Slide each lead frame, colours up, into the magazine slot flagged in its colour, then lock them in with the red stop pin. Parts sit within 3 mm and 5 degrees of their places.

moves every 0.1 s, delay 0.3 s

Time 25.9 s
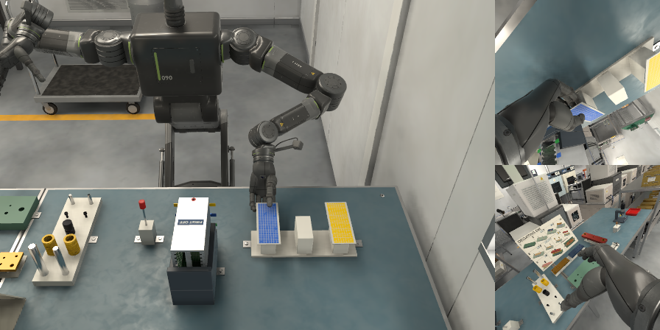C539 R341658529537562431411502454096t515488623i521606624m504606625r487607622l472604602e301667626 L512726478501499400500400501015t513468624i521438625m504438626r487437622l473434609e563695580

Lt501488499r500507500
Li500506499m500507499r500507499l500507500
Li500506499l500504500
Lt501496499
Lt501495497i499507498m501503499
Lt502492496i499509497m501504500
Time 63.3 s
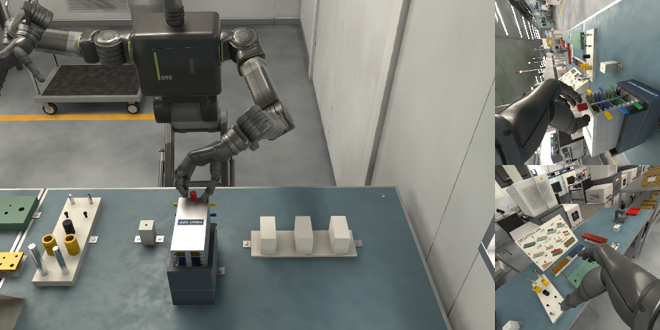C539 R341658529538562432411502454096t515488623i521606624m504606625r487607622l472604602e301667626 L466692457474562426594501467031t522475624i521428627m504429625r487429622l472428609e519699544

Li500503499
Li500502499
L502498502t493504499i500500499r500499500l500499500
L504492507t493509500i500493500m500494500r500493500l500493500
L506485514t495511500i500491500m500491500r500491500
L509479521m500493500l500494500
L511476526l500496500e518498506
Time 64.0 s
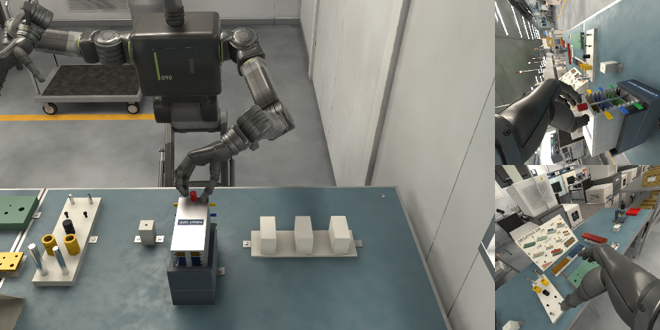C539 R341658529538562432411502454096t515488623i521606624m504606625r487607622l472604602e301667626 L466692457474562426594501467032t518476624i521430625m504429625r487429622l472427609e520699545

L511476528m500499500e519497507
L510477527
L508482521
L506489514
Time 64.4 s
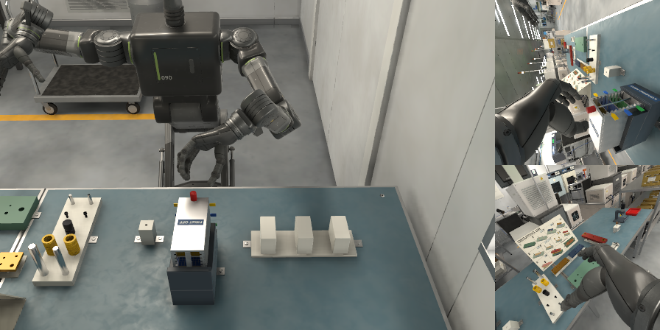C539 R341658529538563432411502454096t515488623i521606624m504606625r487607622l472604602e301667626 L469683466474562426595501467049t515485625i521421625m504421625r487421622l472419609e527698547

L504493508
L503495505
hold
hold
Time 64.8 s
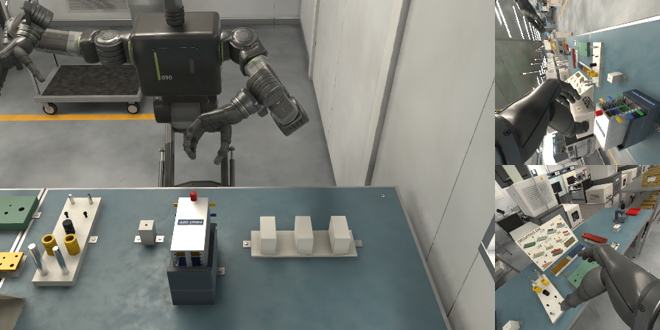C539 R341658529538562432411502454096t515488623i521606624m504606625r487607622l472604602e301667626 L472676474474562426595501467050t515486625i521421625m504421625r487420622l472418609e530697549

hold
hold
hold
hold
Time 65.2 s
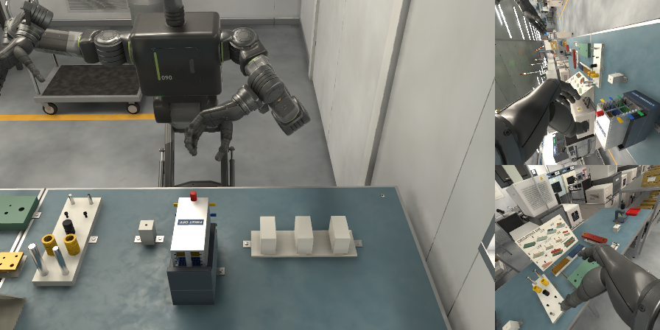C539 R341658529538562432411502454096t515488623i521606624m504606625r487607622l472604602e301667626 L472676475474562426595501467050t515486625i521421625m504421625r487420622l472418609e530697549

hold
hold
hold
hold
